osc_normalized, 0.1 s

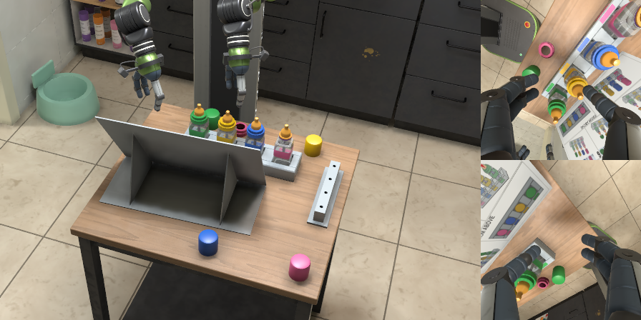R 522 -161 162, 0 1 -100, -76 -65 -1, 60, tips 0 -39 145, 12 38 147, -12 38 147. L 498 80 193, -1 -2 -100, 95 31 -2, 65, tips 0 42 146, 12 -41 147, -12 -40 146. Base. Camera 1981 179 1299, -74 -4 -68, -9 99 4

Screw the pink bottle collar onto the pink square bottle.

[0.000, 0.000, 0.000, 0.000, 0.000, 0.000, 0.05, 0.000, 0.000, 0.000, 0.000, 0.000, 0.000, 0.000, 0.000, 0.000, -0.065, 0.021, -0.136, 0.000, 0.000, 0.000, -0.03, 0.000, 0.000, 0.000, 0.000, 0.000, 0.000, 0.000, 0.000, 0.000, 0.000, 0.000, 0.000]
